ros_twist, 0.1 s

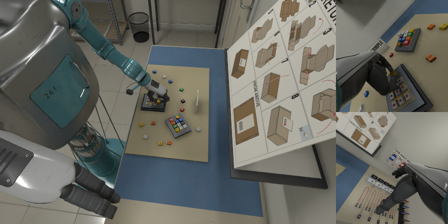R 472 -287 529, 0 0 -100, 100 0 0, 96, tips 15 -12 123, 21 106 124, 4 106 125. L 377 229 38, 1 0 -100, -98 -19 -1, 5, tips 18 -31 106, 19 -59 108, 7 -44 67. Base. Camera 628 -307 818, -20 52 -83, 95 32 -3

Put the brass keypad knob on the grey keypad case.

right_twist: {linear: {x: 0.000, y: 0.000, z: 0.000}, angular: {x: 0.00, y: 0.00, z: 0.00}}
right_gripper: {position: 0.096}
right_thumb: {thumb_x: 0.000, thumb_y: 0.000, thumb_z: 0.000}
right_index: {index_x: 0.000, index_y: 0.000, index_z: 0.000}
right_middle: {middle_x: 0.000, middle_y: 0.000, middle_z: 0.000}
left_twist: {linear: {x: 0.000, y: 0.001, z: -0.008}, angular: {x: 0.00, y: 0.00, z: 0.00}}
left_gripper: {position: 0.002}
left_thumb: {thumb_x: 0.000, thumb_y: 0.000, thumb_z: 0.000}
left_index: {index_x: 0.000, index_y: 0.000, index_z: 0.000}
left_middle: {middle_x: 0.000, middle_y: 0.000, middle_z: 0.000}
cmd_vel: {linear: {x: 0.000, y: 0.000}, angular: {z: 0.00}}
